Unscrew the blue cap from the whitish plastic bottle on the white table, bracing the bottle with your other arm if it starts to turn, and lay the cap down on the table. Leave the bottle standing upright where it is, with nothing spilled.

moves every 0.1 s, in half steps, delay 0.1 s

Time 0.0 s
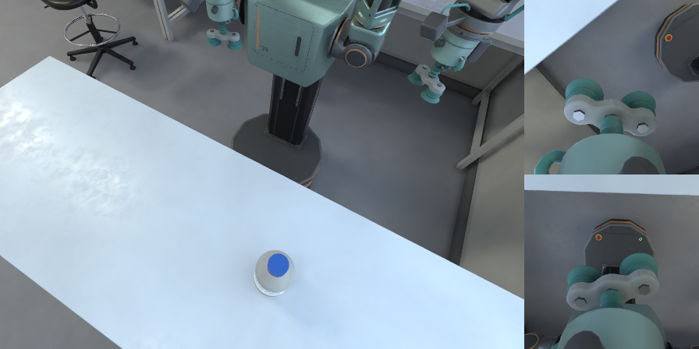C561 R483595384504600493403505525040e471549459 L576585343494600492483507598040e575543417

hold
L493506492497504502500
L481514481490512506500e475502501
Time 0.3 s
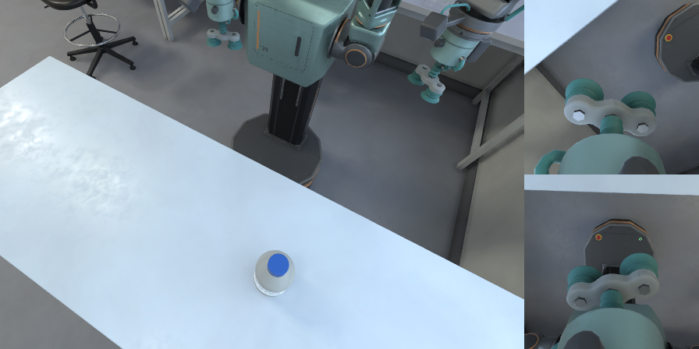C561 R483595384504600493403505525040e471549459 L576585343494599492483507598040e575543417

L458530458479522515500e456506505
L435548432463530524500e441510496
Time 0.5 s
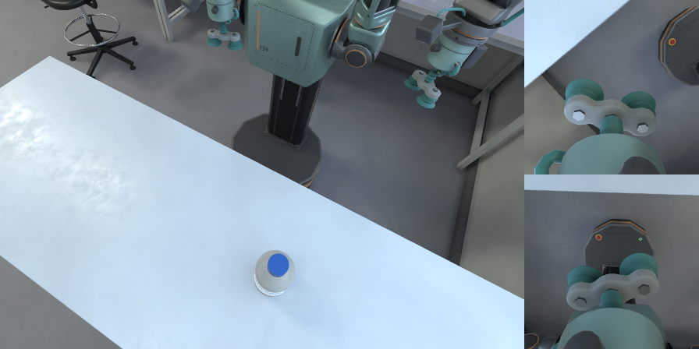C561 R483595383504600493403505525040e471549459 L574587340490599488488511599040e573543417

L422562414454534528500e430518481
L419568409448536527500e436524471
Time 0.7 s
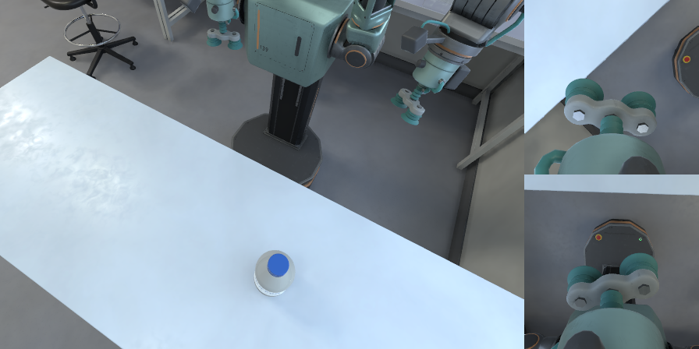C561 R483595384504600493403505525040e471549459 L566592332479595476498524597040e567544416

L418572411446534526500e446526465
L420576413442532523500e454528455
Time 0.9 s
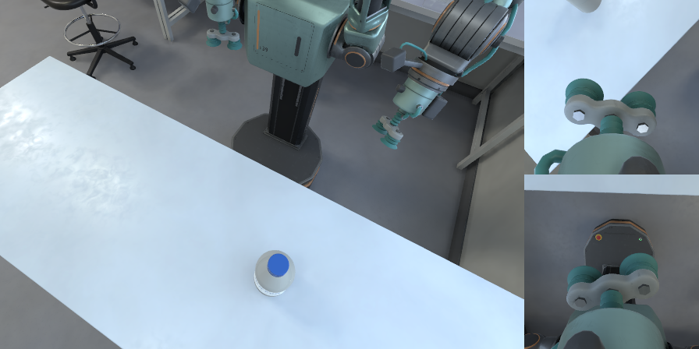C561 R483595384504600493403505525040e471549459 L558599323466587463507541591040e561546413

L423578418441528522500e462532446
L425582419440526520500e470540431
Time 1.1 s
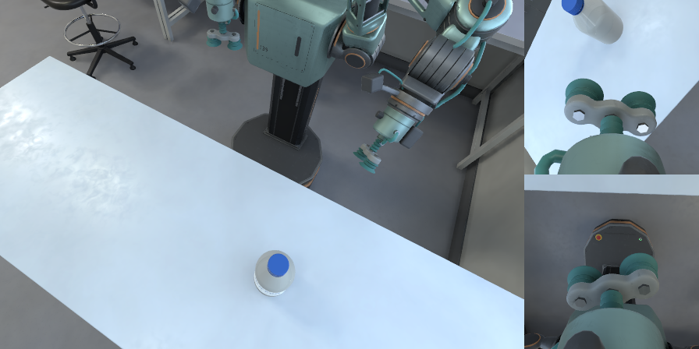C561 R483595384504600493403505525040e471549459 L550607314455575451512559580040e556549408

L427590422436524518500
L429598426435520516500
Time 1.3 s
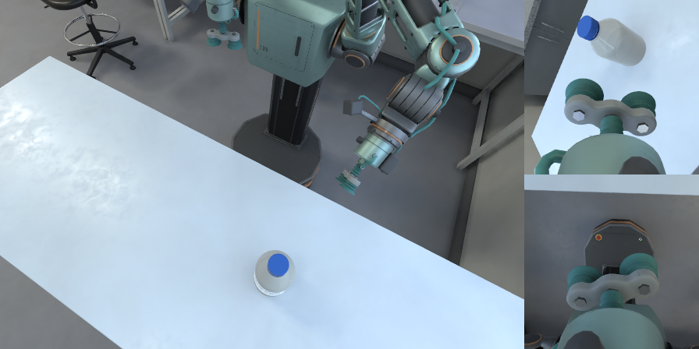C561 R483595384504600493403505525040e471549459 L542616305445560442514575564040e553553401

L442592439439518511500
L457582456445514505500
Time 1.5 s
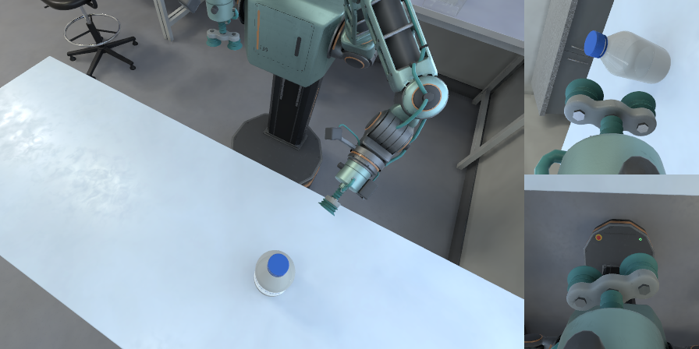C561 R483595383504600493403505525040e471550459 L535626298439543434514588545040e551559392

L474562472457510503500
L483542484471506501500
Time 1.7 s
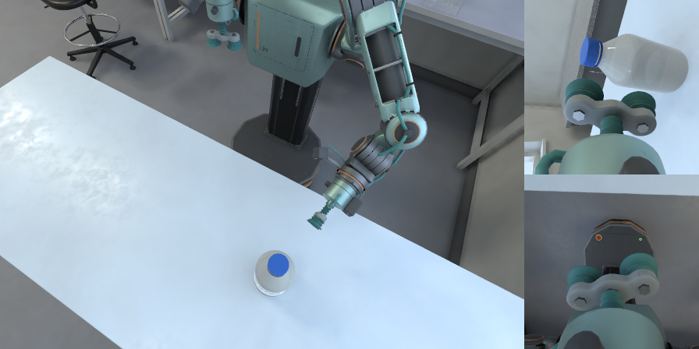C561 R483595383504600493403505525040e471550459 L531634294435530430515595527040e551566383

L491522494484504500500
L496508498493502500500e494514490
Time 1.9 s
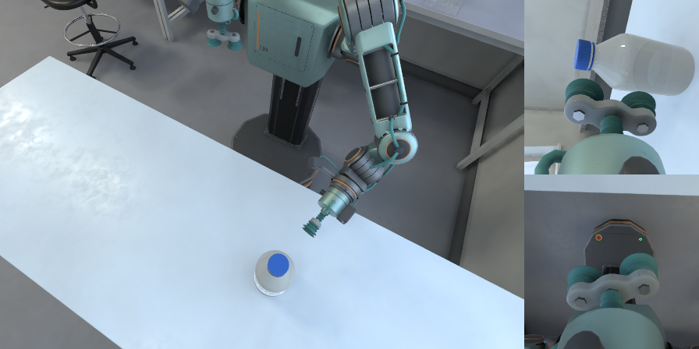C561 R483595383504600493403505525040e471549459 L530638292434524429515597518040e552571377

hold
hold
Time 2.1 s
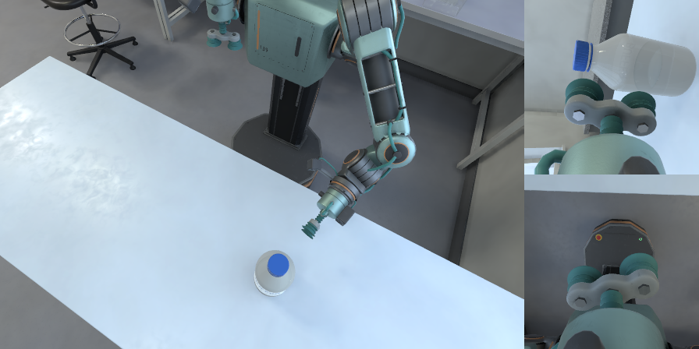C561 R483595383504600493403505525040e471550459 L530638292433523429516597516040e552572376

L498502501500500500460
L497514499499500503500
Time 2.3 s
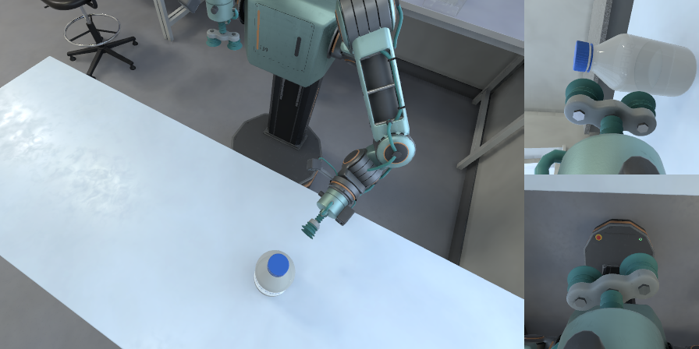C561 R483595384504600493403505525040e471550459 L529638292433523429516597516040e551573376

L494528494496500505500
L487548487492500507500
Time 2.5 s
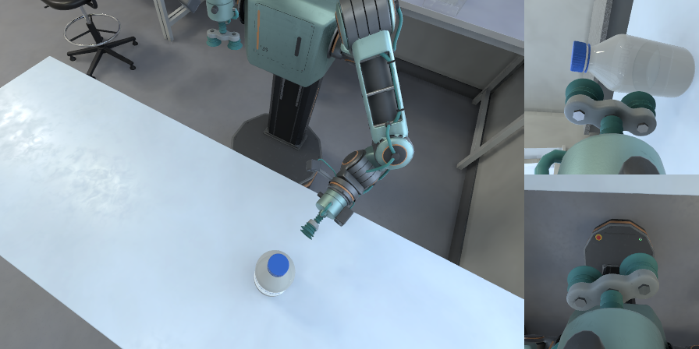C561 R483595384504600493403505525040e471550459 L529640292433522429515598516000e551573375

L481564481491500508500
L476572475490500511500
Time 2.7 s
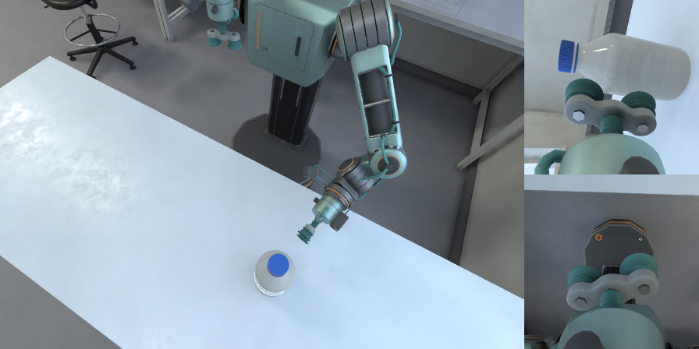C561 R483595384504600493403505525040e471550459 L527645290432518428512598513000e552577371

L474566472490500511500e495574454
L475546473492500507500
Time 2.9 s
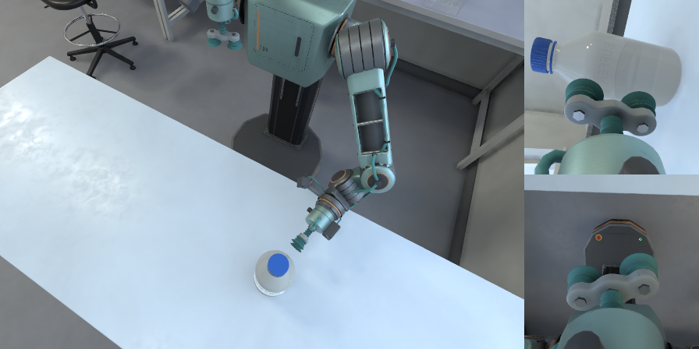C561 R483595383504600493403505525040e471550459 L525653287432513428508599509000e552584366

L478524478495500503500
L481508484
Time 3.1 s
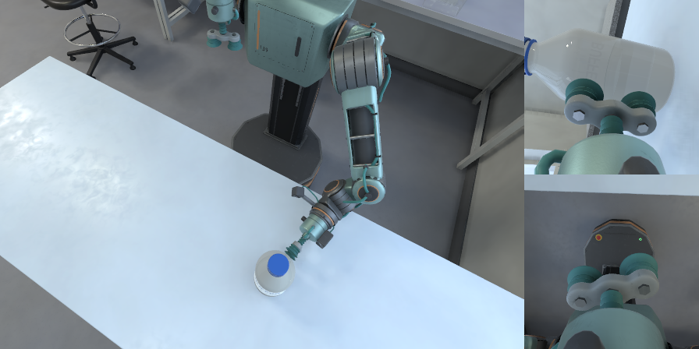C561 R483595383504600493403505525040e471549459 L522657284432510428507600507000e551591362

L486500485
hold
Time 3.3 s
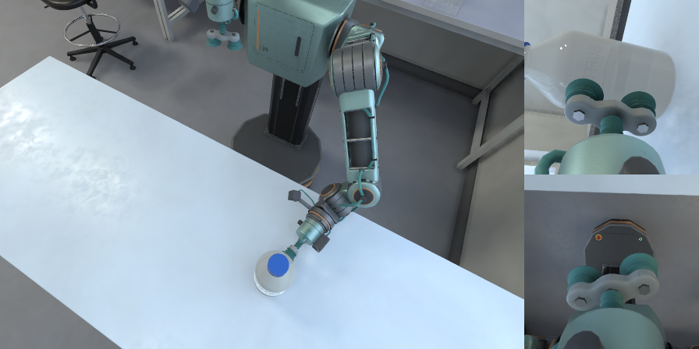C561 R483595384504600493403505525040e471549459 L520658283431509428506600506000e551592362

L498500497
hold
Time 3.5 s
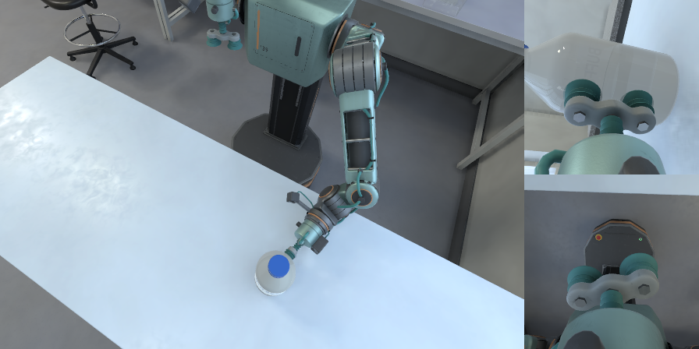C561 R483595384504600493403505525040e471549459 L520658282432508428506600506000e551593361

hold
R490500495498494501500 L492492507
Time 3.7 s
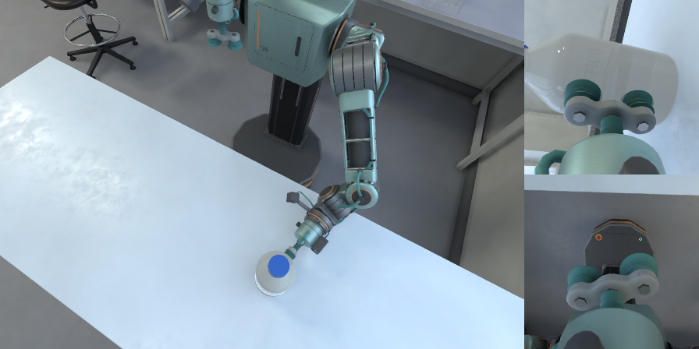C561 R483595384504600493403505525040e471549459 L520658282432509428506600506000e551593362

R476502487497488502500 L484486517
R455506476495482503500 L471482529501502502500
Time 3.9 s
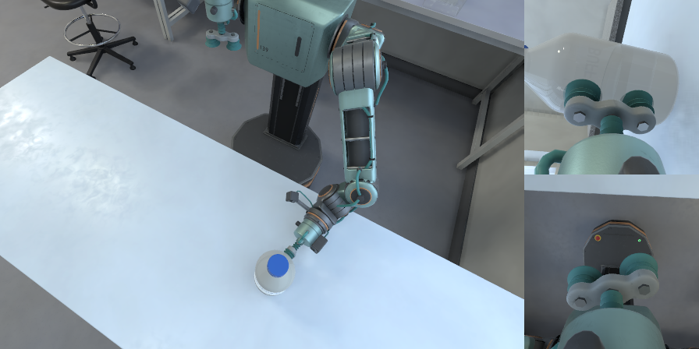C561 R482595383503600493403505522040e471549459 L519657282432509427507600506000e551592362

R437510466492476502500 L455484541501506502500
R429512456490474503500 L436490557500508500500e460482531
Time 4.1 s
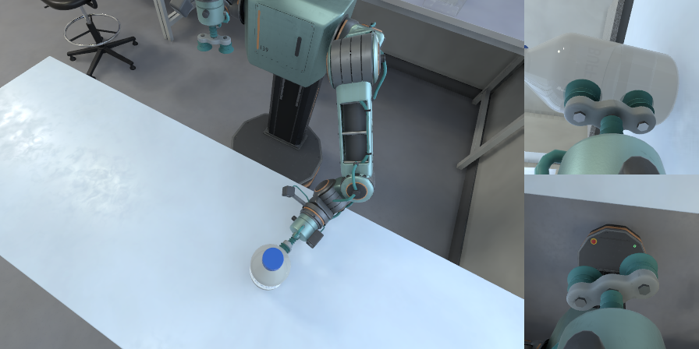C561 R477596380503600491401504515040e469550458 L516655286431509428506600507000e549589364

R427514453490472506500 L425494569500508500500e451484539
R428514455490472506500 L419498575500510500500e452484541
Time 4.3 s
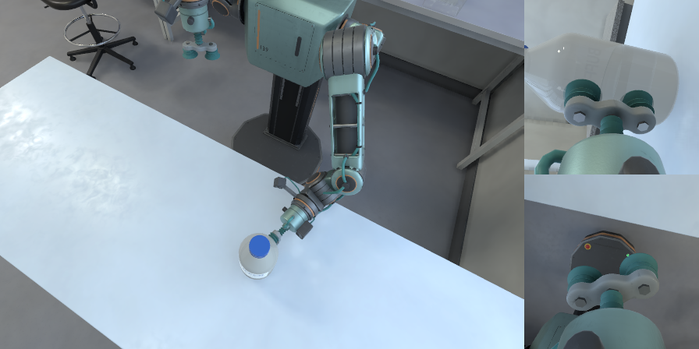C561 R469597375502599488400503505040e467551456 L509655292429509430507600506000e546587367

R431516455490474506500 L420496576501510502500e457486540
R432518452491474508500 L420496576499510503500e459484544
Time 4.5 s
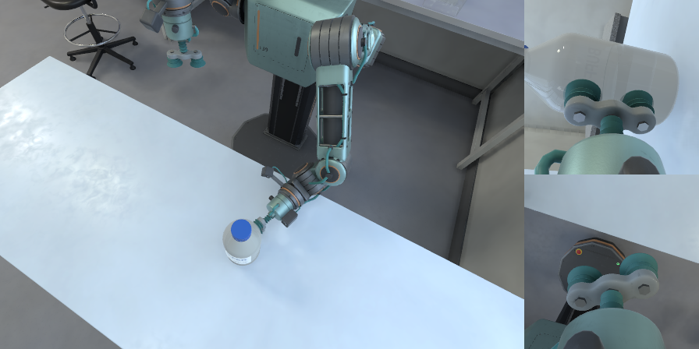C561 R462599370502599485400501495040e465553454 L500655300427509432507600506000e540585372

R433522451492474510500 L420500576500510500500e477482532
R435524450495474510500 L419498575500512500500e493478523
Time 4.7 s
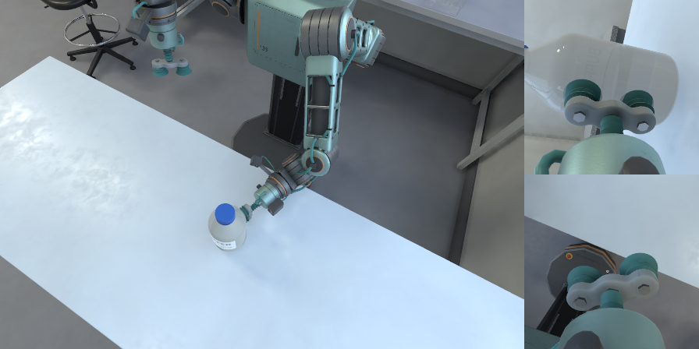C561 R455601365500598482401498485040e463555451 L492655308425509435507600505000e536584376

R438526448496474509500 L421498574500512500500e504480514
R440530447502472508500 L422498575501512502500e504484511
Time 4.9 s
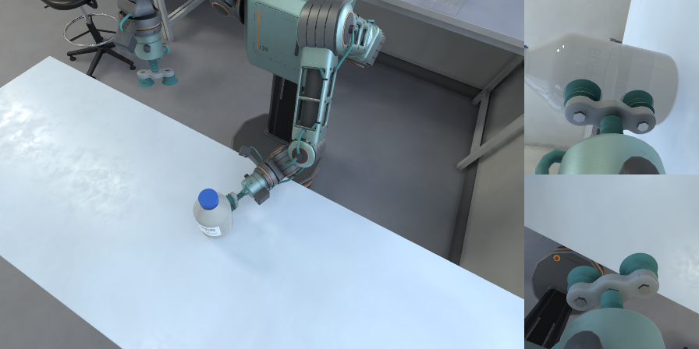C561 R448604360499598481403494476040e462557447 L483655316422509438507600505000e535581379

R442534446507472508500 L419496575501510502500
R446540446507474508500 L419496575500510500500
